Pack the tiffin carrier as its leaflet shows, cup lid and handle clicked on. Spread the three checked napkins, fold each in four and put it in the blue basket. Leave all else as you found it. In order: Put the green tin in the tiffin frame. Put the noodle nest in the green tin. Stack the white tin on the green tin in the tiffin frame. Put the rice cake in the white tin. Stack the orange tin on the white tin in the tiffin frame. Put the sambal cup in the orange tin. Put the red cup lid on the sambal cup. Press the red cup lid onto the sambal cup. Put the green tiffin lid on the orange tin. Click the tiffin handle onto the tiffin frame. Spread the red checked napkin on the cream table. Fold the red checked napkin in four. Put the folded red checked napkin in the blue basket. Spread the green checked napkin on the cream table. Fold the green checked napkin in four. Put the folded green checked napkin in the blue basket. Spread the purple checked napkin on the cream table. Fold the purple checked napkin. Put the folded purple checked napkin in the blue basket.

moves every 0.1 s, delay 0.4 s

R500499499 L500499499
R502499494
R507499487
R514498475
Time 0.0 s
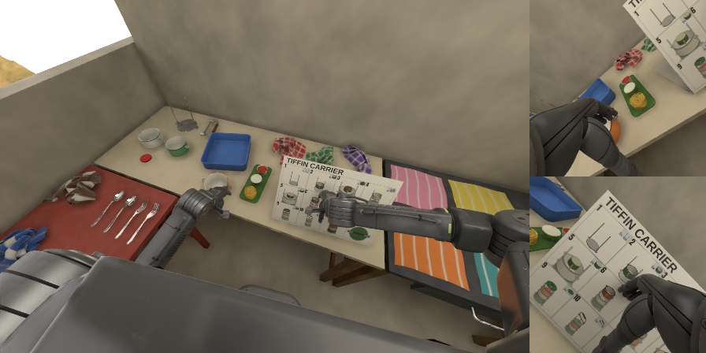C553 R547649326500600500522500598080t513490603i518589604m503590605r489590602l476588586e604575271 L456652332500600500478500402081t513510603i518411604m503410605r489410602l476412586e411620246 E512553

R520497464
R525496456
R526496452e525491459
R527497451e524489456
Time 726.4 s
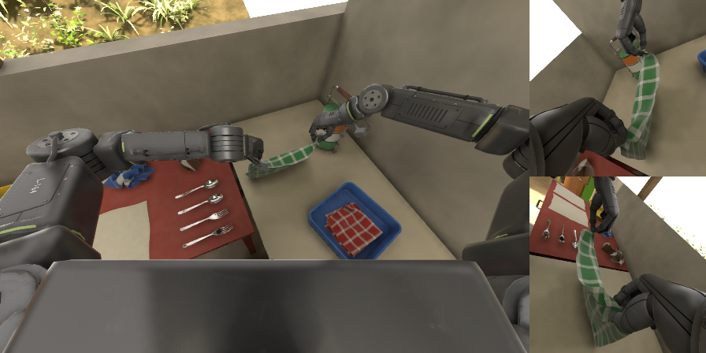C560 R541613354499600501408499538000t514536602i519548605m505546604r492536547l482535543e606551288 L488613332500600500462500408000t514461602i520456604m505454604r491464547l482465543e403567304 E500560

R503477489 L504477489e505467506
R503477489e503497495 L504477489e505466505
R504477489e506496492 L504477488e505465503
R504477489e505494493 L503478489e504465501
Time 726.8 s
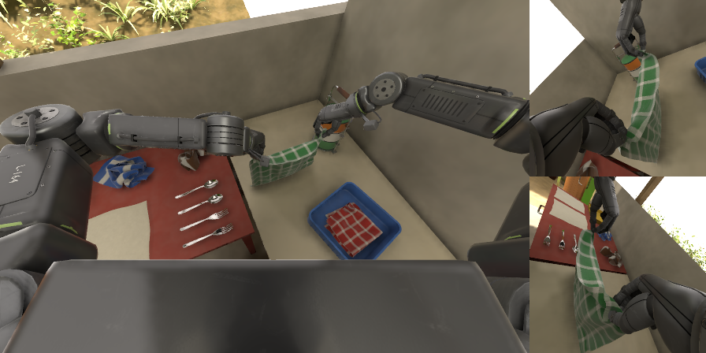C560 R542605351499600501408499539000t514536602i519548605m505546604r492536547l482535543e609547285 L489605329500600500461500408000t514461602i519456604m505454604r491464547l482465543e404556306 E500560

R502484491 L502484492e504475500
hold
hold
L499499499
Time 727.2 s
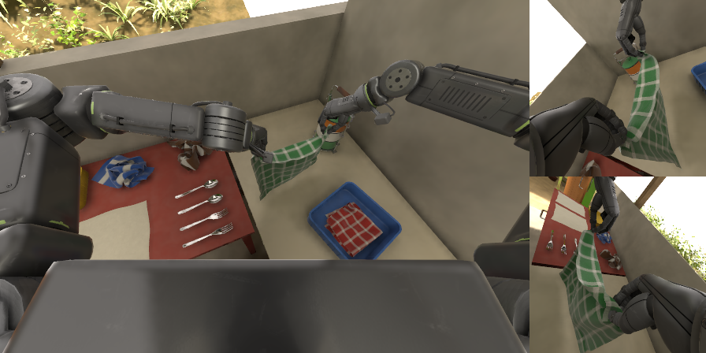C560 R543597347499600501408499539000t514536602i519548605m505546604r492536547l482535543e611545281 L491597326500600500461500408000t514461602i519456604m505454604r491464547l482465543e406544307 E500560

hold
hold
hold
hold
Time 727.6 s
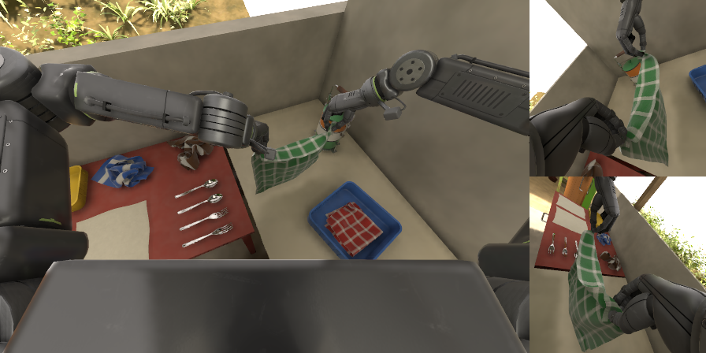C560 R544593346499600501408499538000t514536602i519548605m505546604r492536547l482535543e612544281 L491593325500600500461500408000t514461602i519456604m505454604r491464547l482465543e406540307 E500560

hold
hold
hold
hold
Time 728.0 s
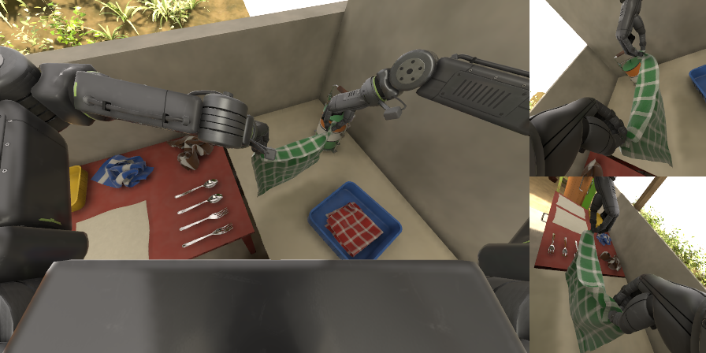C560 R544593346499600500408499538000t514536602i519548605m505546604r492536547l482535543e612544281 L491593325500600500461500408000t514461602i519456604m505454604r491464547l482465543e406540307 E500560

hold
hold
hold
R500499499
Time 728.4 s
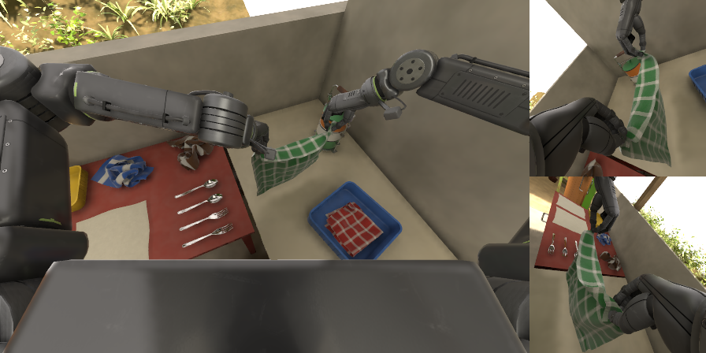C560 R544593346499600500408499538000t514536602i519548605m505546604r492536547l482535543e612544281 L491593325500600500461500408000t514461602i519456604m505454604r491464547l482465543e406540307 E500560

hold
hold
hold
hold
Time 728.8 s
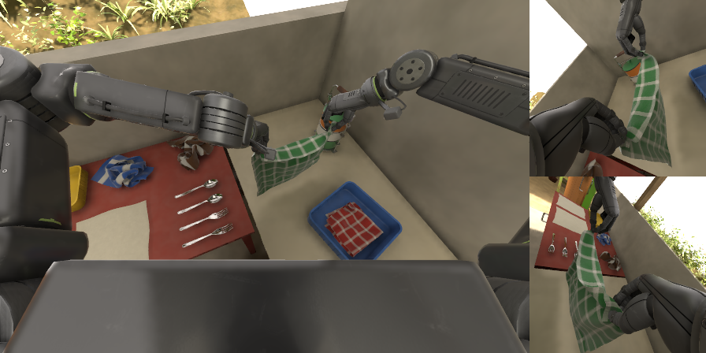C560 R544593346499600500408499538000t514536602i519548605m505546604r492536547l482535543e612544281 L491593325500600500461500408000t514461602i519456604m505454604r491464547l482465543e406540307 E500560

hold
hold
hold
R498504501 L498505501e498500500
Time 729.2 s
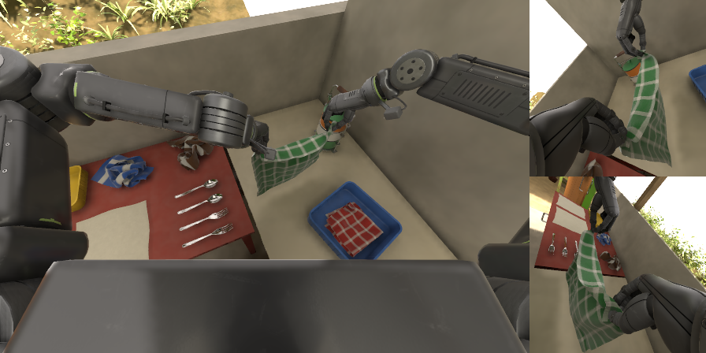C560 R544593346499600500408499538000t514536602i519548605m505546604r492536547l482535543e612544280 L491593325500600500461500408000t514461602i519456604m505454604r491464547l482465543e406540307 E500560

R497510503 L497510503500499499500e500501500
R496514505 L497514505e499500500
R496516505500501500500 L496516506e500500500
R495516508500502500500 L495516509e499497499
R494516510 L494516511501498500500e502494500
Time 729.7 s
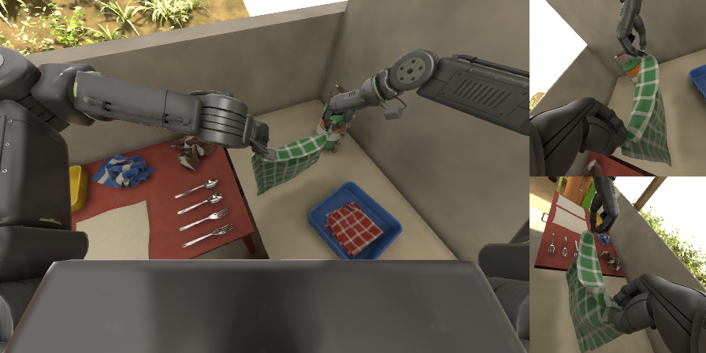C560 R544594346499600500408499538000t514536602i519548605m505546604r492536547l482535543e611545281 L491594325500600500461500408000t514461602i519456604m505454604r491464547l482465543e406541307 E500560

R493516512500503500500 L494516513501497500500e500498500
R493515513 L494516513500497500500e501503501
R493516514501503500500 L493516513500497500500e500508501
R493516514501503500500 L493516514500497500500
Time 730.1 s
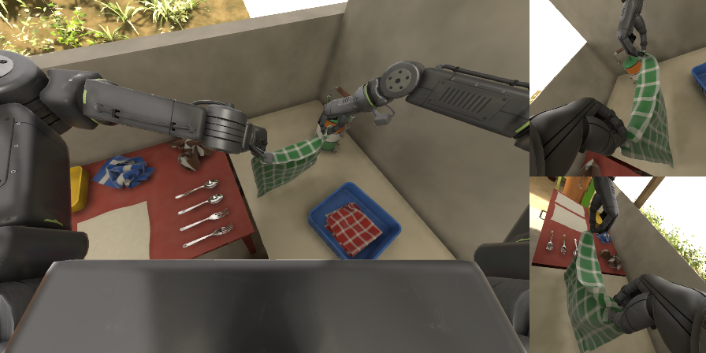C560 R542600349499600500408499540000t514536602i519548605m505546604r492536547l482535543e610547284 L490601328500600500462500408000t514461602i519456604m505454604r491464547l482465543e406541307 E500560

R493516514501504500500 L492516515501496500500
R492516516501504500500 L492516516501496500500
R492516517501504500500 L492516517502496500500
R491516517502504500500 L492516517501496500500
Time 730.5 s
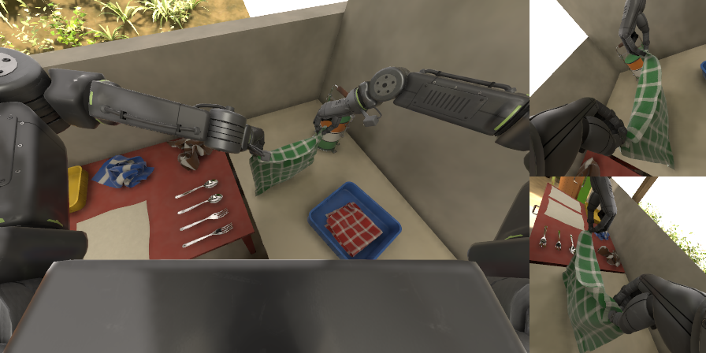C560 R540606354499600500409499542000t514536602i519548605m505546604r492536547l482535543e606549288 L488606332500600500465500406000t514461602i519456604m505454604r491464547l482465543e406542307 E500560

R492516517502504500500 L491516517502496500500
R492515517502505500500 L491516517501496500500
R492516517501505500500 L491516517502496500500
R492515517501504501500 L492516517502496501500
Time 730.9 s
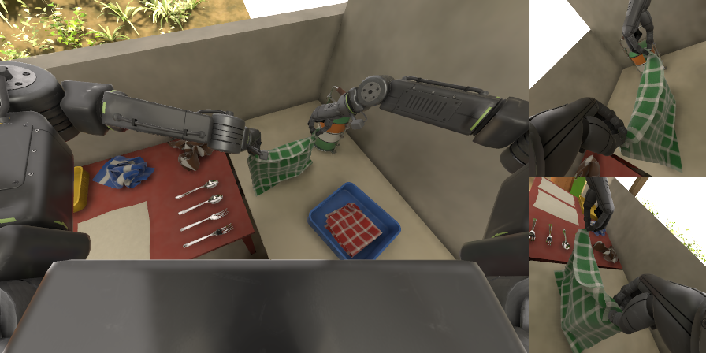C560 R538612360499600501411499546000t514536602i519548605m505546604r492536547l482535543e602552293 L486612338500600501469501405000t514461602i519456604m505454604r491464547l482465543e406546307 E500560

R492516517502504501500 L492516517502496501500
R491516517502504501500 L492516517501496501500
R492515517502505500500 L492515517501495500500
R492515517502505501500 L492515517502495500500i499506498
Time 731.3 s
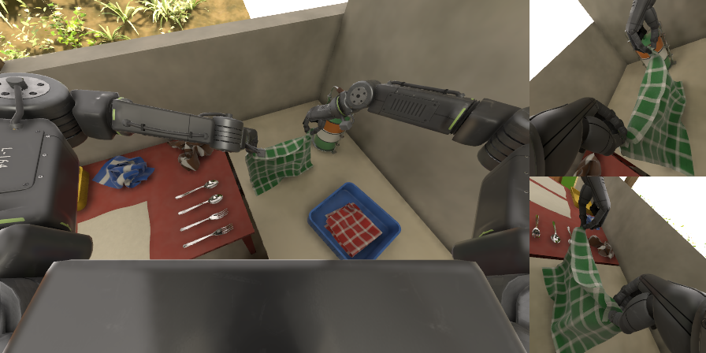C560 R536618366499600502414498551000t514536602i519548605m505546604r492536547l482535543e598555297 L483618345500600502474502404000t514461602i520456604m505454604r491464547l482465543e406550307 E500560

R492514517502505501500 L492514517503495500500
R492514516502504501500 L492515517503496500500
R492514516502504501500 L492514517502496501500m500507497
R492514516502504501500 L492515517502496501500
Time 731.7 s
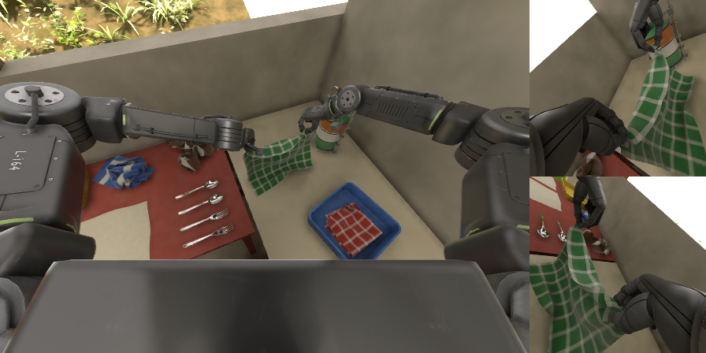C560 R533623372498600503416496555000t514536602i519548605m505546604r492536547l482535543e593558300 L481623351499600503479503402000t514461602i520455604m505454604r491464547l482465543e407554308 E500560

R492514517503505501500 L492515517502495501500
R492515517503505501500e479510510 L492515517503495500500t500490496
R492514517503505501500e479511509 L492514516502495500500
R492514516502505500500 L492514516503496500500
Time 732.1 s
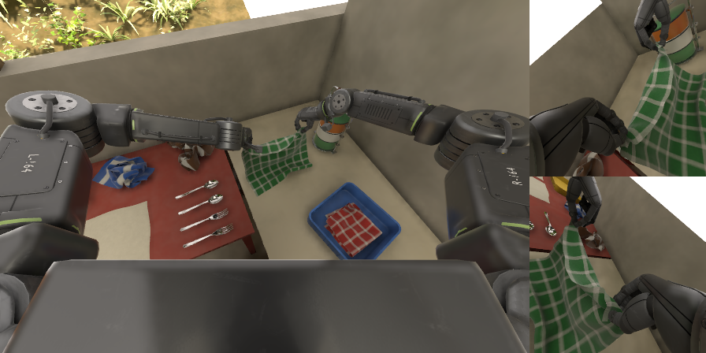C560 R531629378497600505419494559000t514536602i519548605m505546604r492536547l482535543e587563303 L478629357498600506484505402000t514461602i520456604m505454604r491464547l482465543e408557308 E500560

R492514516502505500500 L492514517502496500500
R492514516502504501500 L492515517502496501500t500489495
R492514516503504501500 L493514517503496501500
R493514516503503501500 L493514516503496501500e511509503
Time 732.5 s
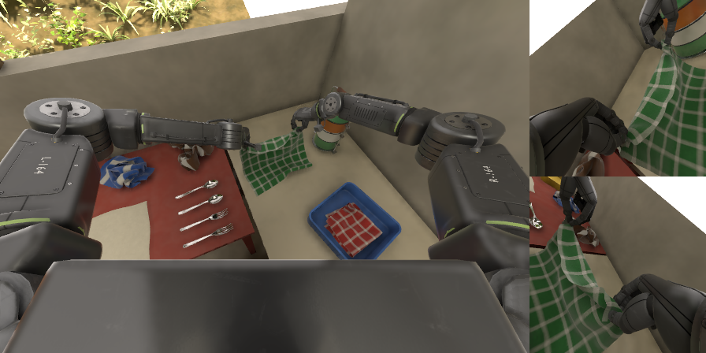C560 R528633384496600508423492563000t514536602i519548605m505546604r492536547l482535543e581565306 L476633363497600508489508401000t514462602i520456604m506454605r491464547l482465543e410560308 E500560

R493514516503503501500 L493514515504496501500e510509502
R493513514503503501500 L493513514e510508502
R495509509 L495509510
L497504505501499500500
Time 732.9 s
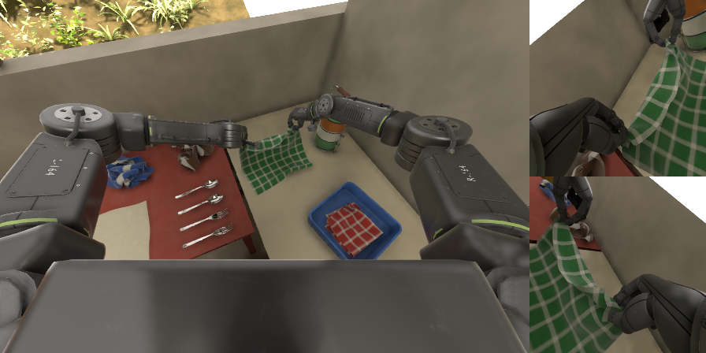C560 R525638390495599510426490566000t514536602i519548605m505546604r492536547l482535543e573571308 L473638369496599510493510401000t514461602i520456604m506454605r491464547l482465543e413564309 E500560

hold
R500499498 L500499499
hold
hold
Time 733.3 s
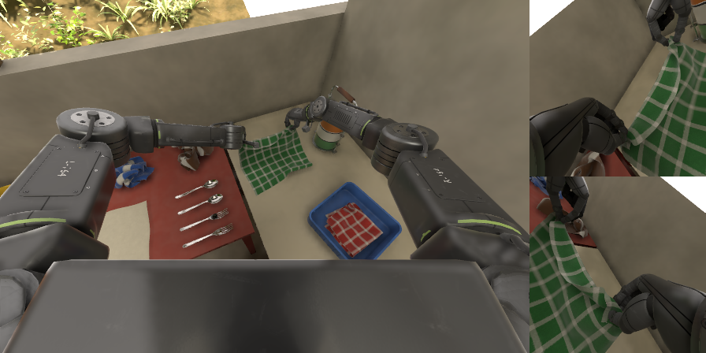C560 R523642395494599513428487568000t514536602i519548605m505546604r492536547l482535543e565575309 L471643374495599513496512401000t514461602i520456604m506454605r491464547l482465543e415566309 E500560

hold
hold
hold
R500498496
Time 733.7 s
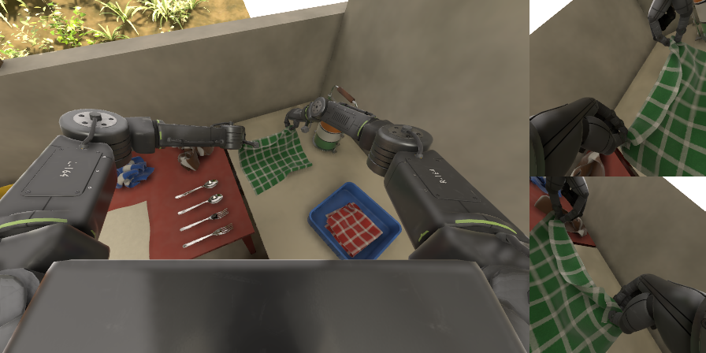C560 R523643396495599513428487568000t514536602i519548605m505546604r492536547l482535543e565575309 L471643374495599513497513401000t514461602i520456604m506454605r491464547l482465543e415566309 E500560

hold
hold
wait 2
R498497502502501502500 L498498503502499501500
R497496506504502503500 L497496507504498502500
